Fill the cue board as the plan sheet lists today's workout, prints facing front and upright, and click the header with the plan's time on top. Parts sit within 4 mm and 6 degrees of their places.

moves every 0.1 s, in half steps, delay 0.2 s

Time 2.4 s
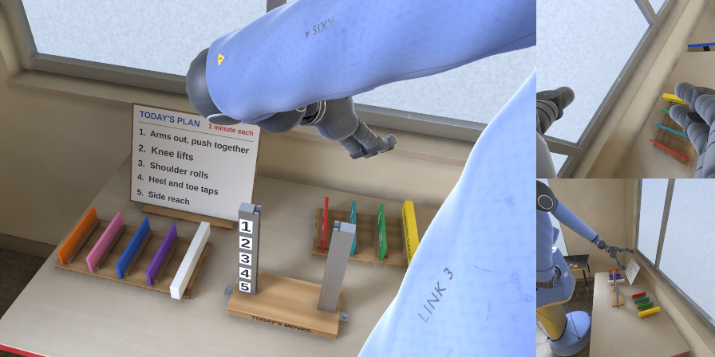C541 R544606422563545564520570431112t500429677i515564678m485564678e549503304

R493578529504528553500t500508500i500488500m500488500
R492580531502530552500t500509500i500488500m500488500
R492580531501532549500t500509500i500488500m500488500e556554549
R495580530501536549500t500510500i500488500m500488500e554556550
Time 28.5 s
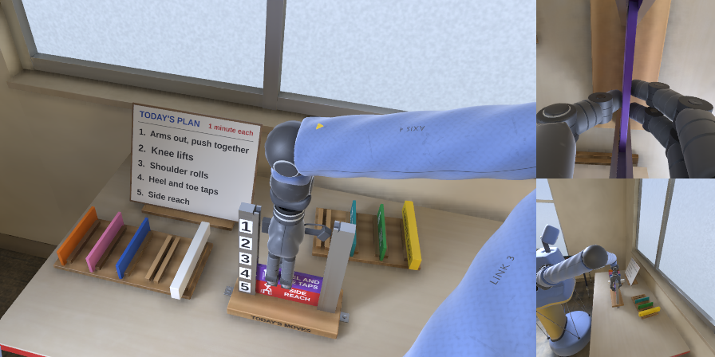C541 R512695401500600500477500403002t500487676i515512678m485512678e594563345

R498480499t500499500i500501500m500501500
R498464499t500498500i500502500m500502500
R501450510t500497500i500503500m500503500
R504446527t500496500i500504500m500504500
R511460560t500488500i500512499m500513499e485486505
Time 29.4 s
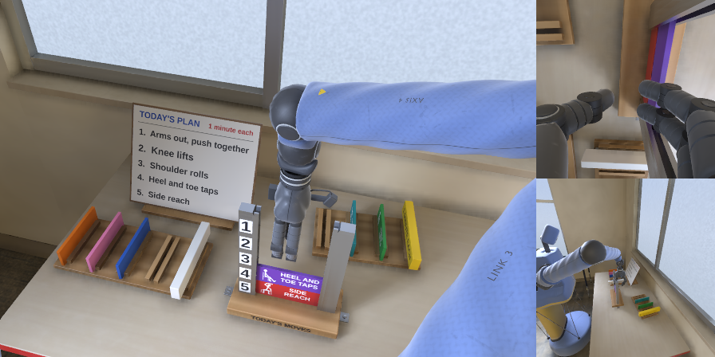C541 R515684416500600499477499403032t500473677i515527678m485528678e591558345

R439502560504526498500
R409504536504532498500
R396506516503534499500e439514556
R390506507502536501500e437514552
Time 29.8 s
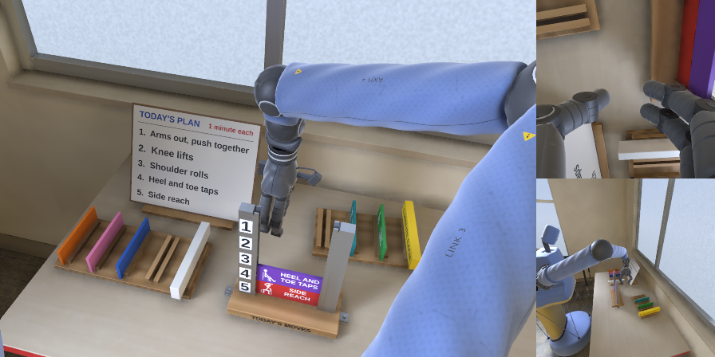C541 R507685432500600499462499407037t500470677i515530678m485529678e580561357

R388506503502538501500e434518553
R390508504500536500500
R390506504502536501500
R390508504502538501500
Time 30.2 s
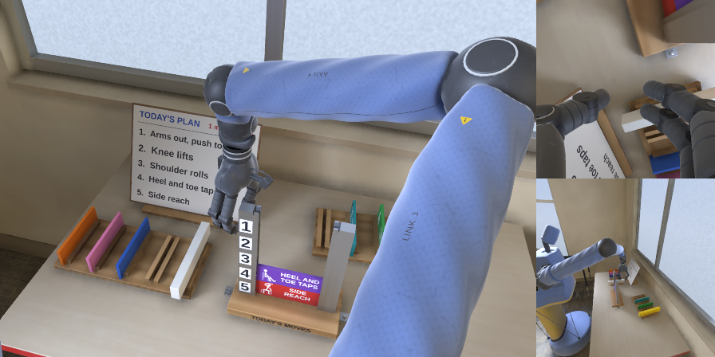C541 R483687434500600500439500421037t500470677i515530678m485529678e566563368

R390506504500536500500e423520545
R390506504500536500500e416520543
R388506503502536501500e418524542
R390508504502536501500e419528540
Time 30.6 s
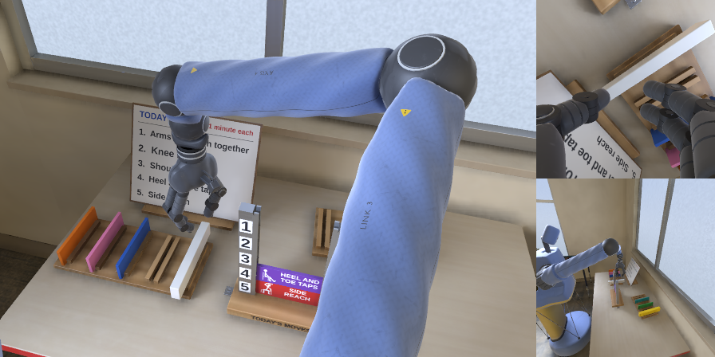C541 R459689435500600499419500441037t500470677i515530678m485529678e549567379

R391508505502536501500e415530538
R390506504502536501500e411530533
R390508504500536500500e402512522
R390506504500536500500e393498513
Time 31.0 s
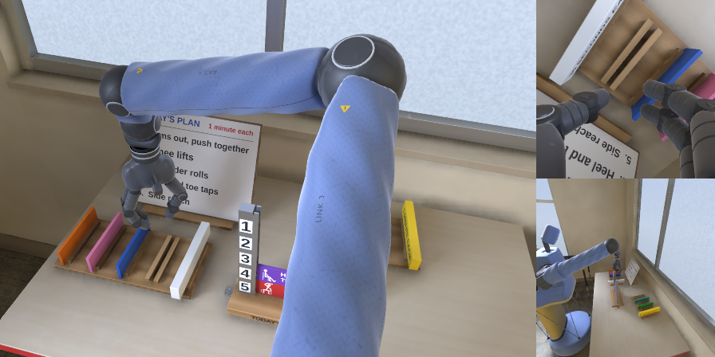C541 R435691436500600500406500465037t500470677i515530678m485529678e530572387

R390504504503536499500e400510513
R390506504502536501500e405528517
R394510505502536501500e407534513
R397508504502534501500
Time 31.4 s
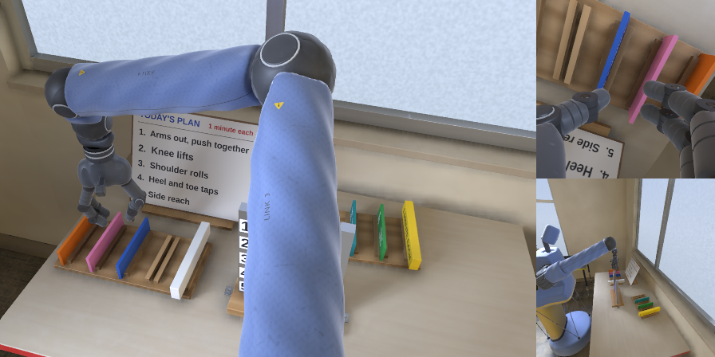C541 R411693437501600499400501493037t500470677i515530678m485529678e507573391

R403506501502532501500
R427502502502524501500
R450502500502516501500
R477500499502508501500
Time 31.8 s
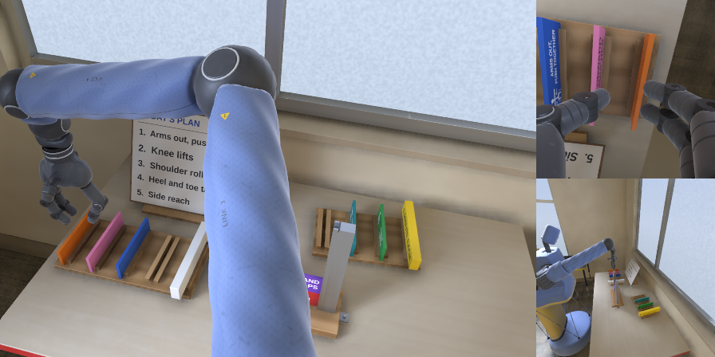C541 R389694438500600499402500518037t500470677i515530678m485529678e487580393

hold
hold
hold
hold
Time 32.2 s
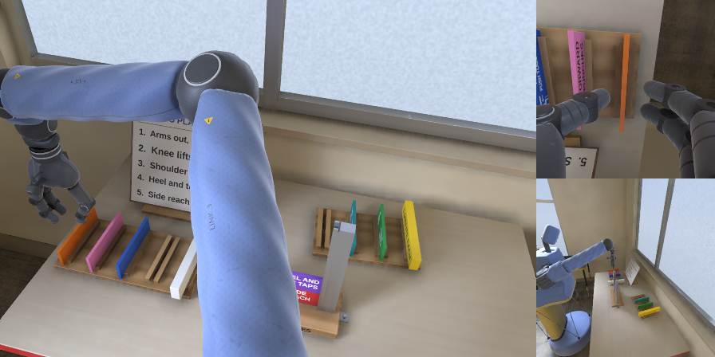C541 R385695438500600500403500523037t500470677i515530678m485529678e481583393

hold
R501498498
R502498497
hold
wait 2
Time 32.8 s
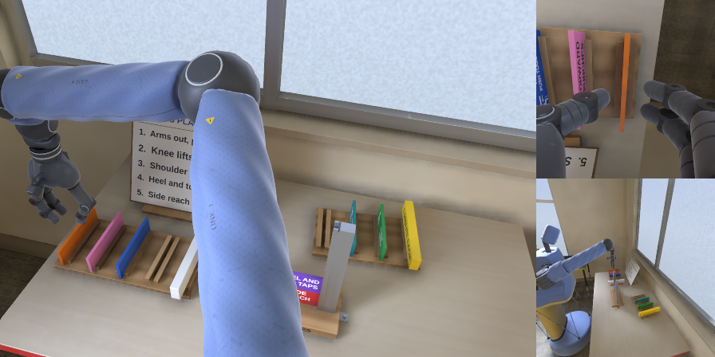C541 R385695438500600500403500523037t500470677i515530678m485529678e482583393

R503512507t500505500i500496500m500495500
R507530514
R507548519t500505500m500495500e492528509
R507554519t500505500i500496500m500495500
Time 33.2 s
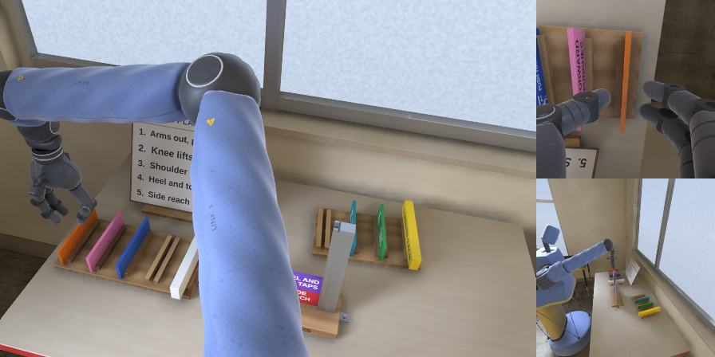C541 R386698440500600499403500523031t500473677i515527678m485526678e482585394

R503548514t500505500i500496500m500495500
R502538508t500505500m500495500
R501520503t500505500i500496500m500495500
Rt500505500i500496500m500495500
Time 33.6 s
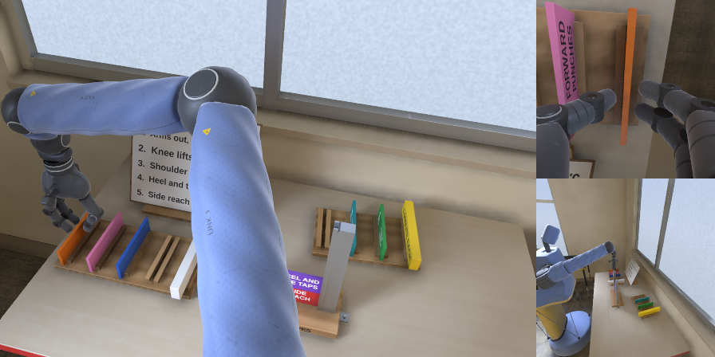C541 R386709443500600499403500523020t500479677i515523678m485521678e480591395

Rt500505500m500495500
R501496498t500505500i500496500m500495500
Rt500505500i500496500m500495500
Rt500505500m500495500
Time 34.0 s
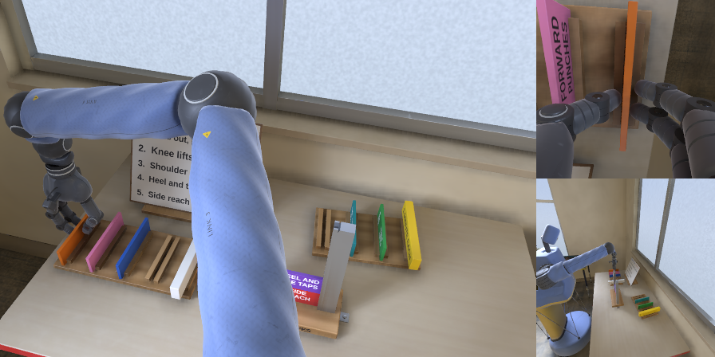C541 R387710443500600500403500523010t500485677i515519678m485515678e480592396

Rt500499500i500496501m500500499
Rt500499500i500496501
Ri500496500m500500499
Ri500494499
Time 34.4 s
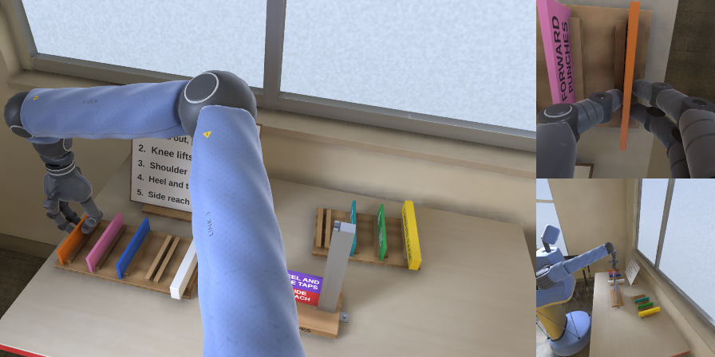C541 R387710444500600500403500523007t500485677i515515678m485514678e481592396

Rt500505498i500497498m500498499
Rt500512495i500492497m500493498
Rt500519491i500487494m500488495
Rt500519491i500485494m500486495
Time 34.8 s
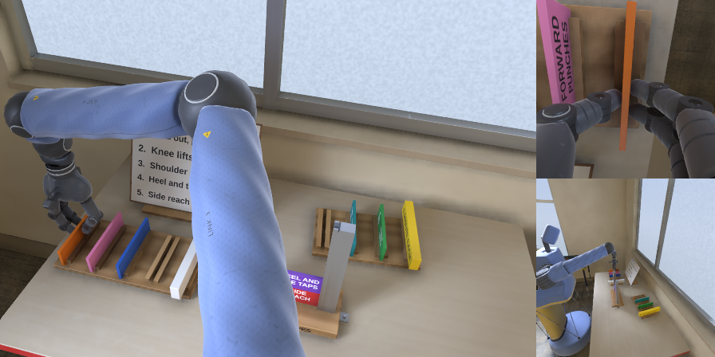C541 R387710444500600500403500523005t500486677i515513678m485514677e480592396

hold
hold
R501478498
R502456497
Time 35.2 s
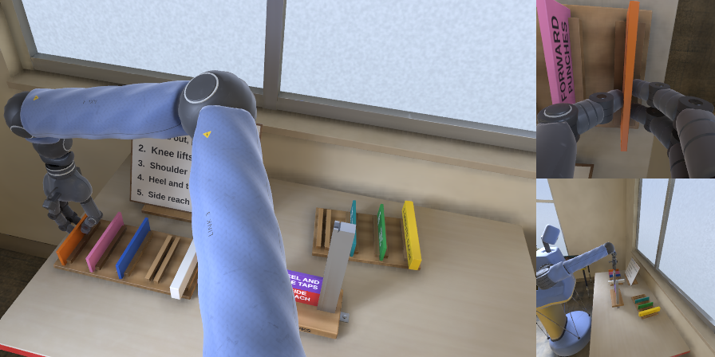C541 R387710444500600500403500523002t500488676i515513678m485513677e480592396

R514434493501494498500
R532420485500488500500
R555418479500480500500e556436484
R574424475498474499500e571432480
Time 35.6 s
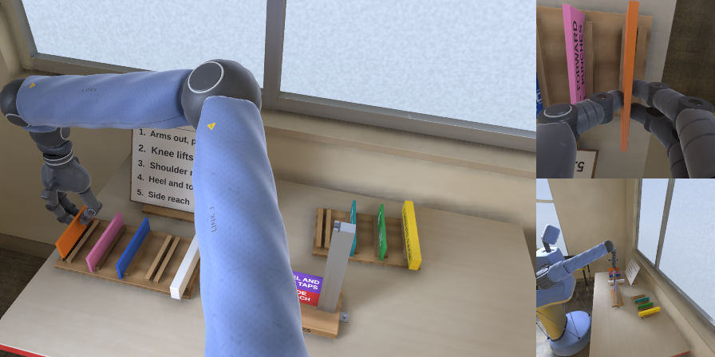C541 R389700443500600500402500520002t500488676i515513678m485513677e482587394

R579428471498470499500
R585430470498468499500e579424468
R583436468498468499500e569414457
R583434468497466501500e573422455
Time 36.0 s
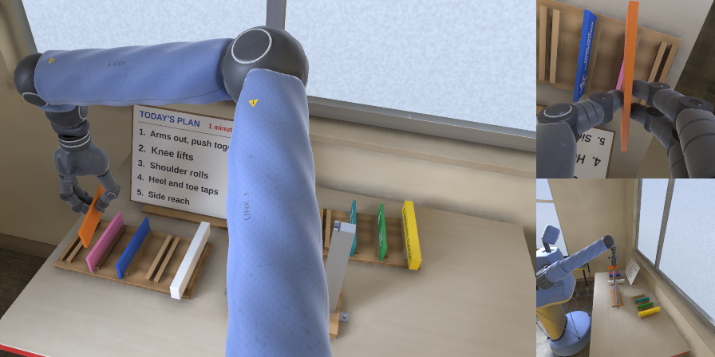C541 R404684437500600501400500500002t500488676i515513678m485513677e498572390

R583434468497468501500e575440459
R585434470498468499500e575446459
R583436468498468499500e572450456
R582434470498468499500e570452452
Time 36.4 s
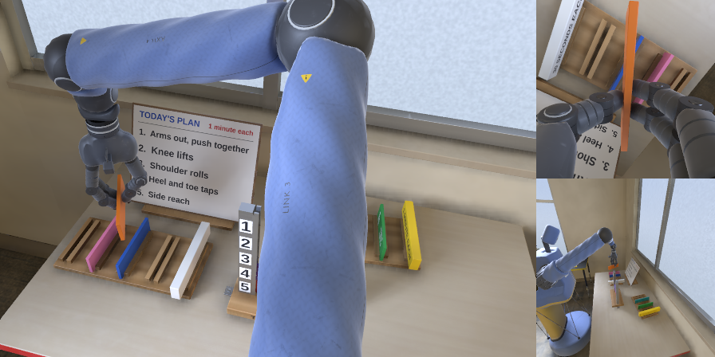C541 R425668430500600501404500472002t500488676i515513678m485513677e519551378

R582434470498468499500e567452449
R580434469498468499500e565454445
R580434469497468498500t500517492m500486494e563456441
R582436470497468498500e560460439
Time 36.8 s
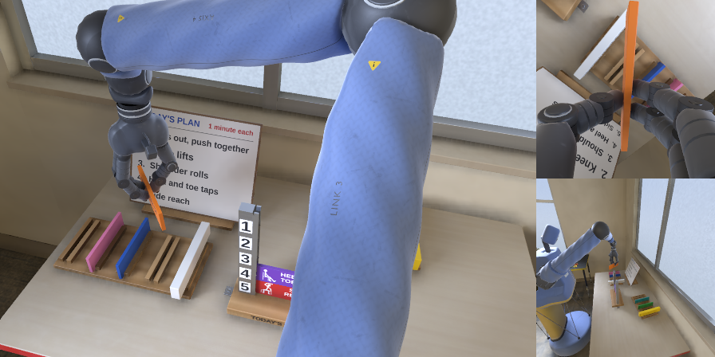C541 R444654424499600501413500450002t500488676i515513678m485513677e536540366

R583438468498468499500e563462436
R586440468498466499500e566464433
R591450467498466499500e564470432
R592460465499466497500
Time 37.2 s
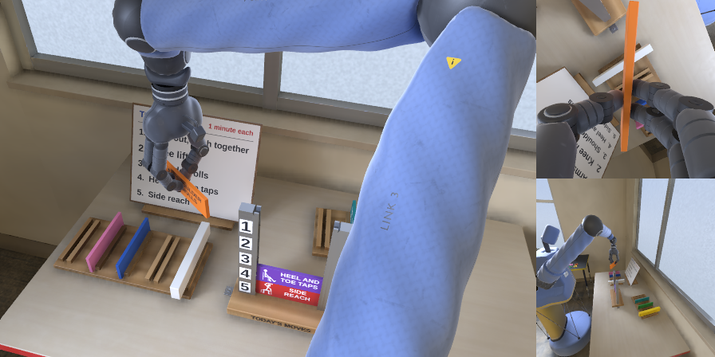C541 R463641417499600501428500430002t500488676i515513678m485513677e551531351

R597470466499466497500
R598480464498466499500e569492435
R601490463498466499500e570496434
R599496462498468499500e567502439
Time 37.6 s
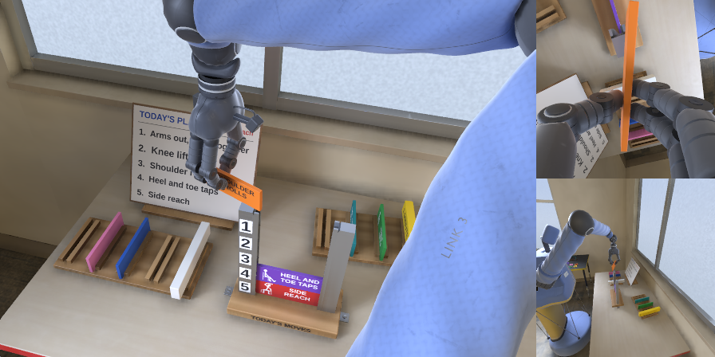C541 R481635411500600501446500416002t500488676i515513678m485513677e562528339

R594504463499470497500e563508444
R584508467499472497500e556512448
R564508475498478499500e542512461
R543504483498486499500
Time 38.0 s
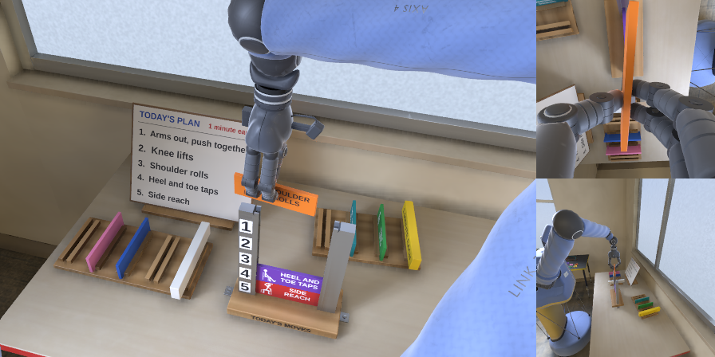C541 R503635403500600501468500405002t500488676i515513678m485513677e578528324

R518500490499494497500
R502500497499498497500
hold
hold
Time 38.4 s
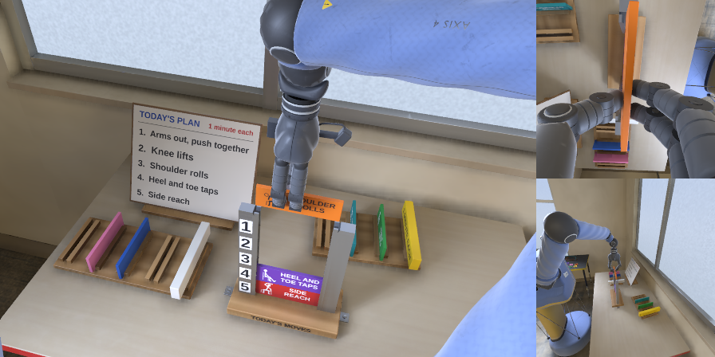C541 R512637400500600500477500403002t500488676i515513678m485513677e585530318

hold
hold
R496496499
hold
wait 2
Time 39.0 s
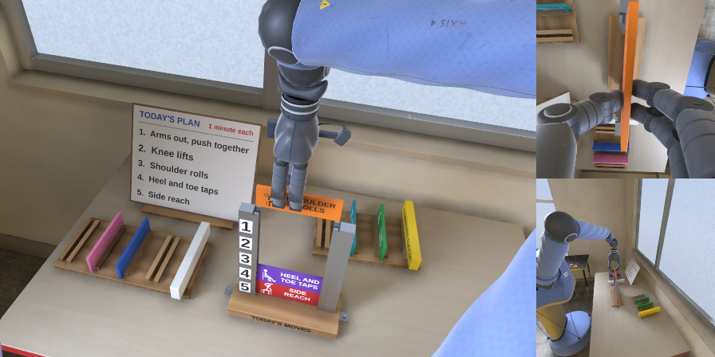C541 R512637400500600500477500403002t500488676i515513678m485513677e584530318

R496500499499500494500
R496504499498500489500
R492510502497500486500
R493516500499500487500m500485493
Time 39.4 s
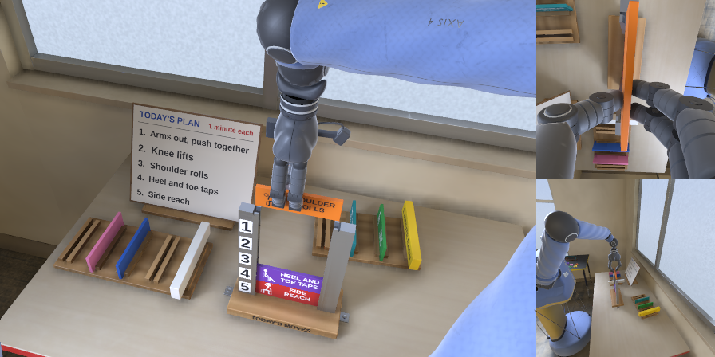C541 R512637400503600499477500403002t500488676i515513678m485513677e581528320

R496518499
R499518497
R497512498
R494506498
